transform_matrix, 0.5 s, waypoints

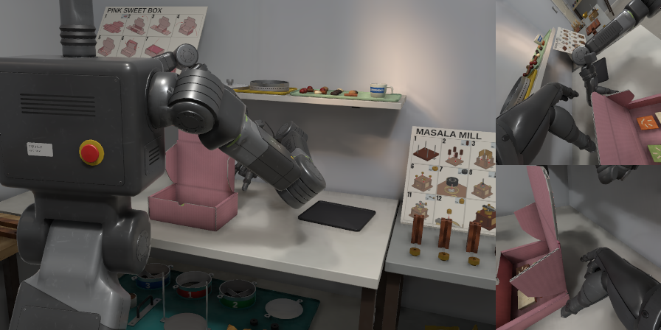R 507 -218 96, -30 48 -82, 85 53 0, 72, tips 15 -12 123, 15 106 124, 6 44 74, -10 40 66, -21 39 60. L 532 -169 272, 14 -4 -99, -9 99 -5, 96, tips 15 12 123, 21 -101 126, 4 -106 125, -12 -107 122, -28 -104 102. Base. Camera -905 -477 536, 95 15 -26, 16 -99 2
right matrix: -0.433 0.849 -0.303 0.507 0.700 0.529 0.480 -0.218 0.568 -0.004 -0.823 0.096; gripper: 0.072; thumb: 0.015 -0.012 0.123; index: 0.015 0.106 0.124; middle: 0.006 0.044 0.074; ring: -0.010 0.040 0.066; little: -0.021 0.039 0.060
left matrix: -0.986 -0.093 0.142 0.532 -0.100 0.994 -0.039 -0.169 -0.137 -0.053 -0.989 0.272; gripper: 0.096; thumb: 0.015 0.012 0.123; index: 0.021 -0.101 0.126; middle: 0.004 -0.106 0.125; ring: -0.012 -0.107 0.122; little: -0.028 -0.104 0.102
base: 0.000 0.000 0.000

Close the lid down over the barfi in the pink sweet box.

right matrix: -0.433 0.849 -0.303 0.514 0.700 0.529 0.481 -0.188 0.568 -0.004 -0.823 0.085; index: 0.015 0.106 0.123; middle: 0.006 0.044 0.073; ring: -0.010 0.040 0.065; little: -0.022 0.039 0.059
left matrix: -0.986 -0.093 0.142 0.532 -0.100 0.994 -0.039 -0.169 -0.137 -0.052 -0.989 0.272; index: 0.021 -0.105 0.124
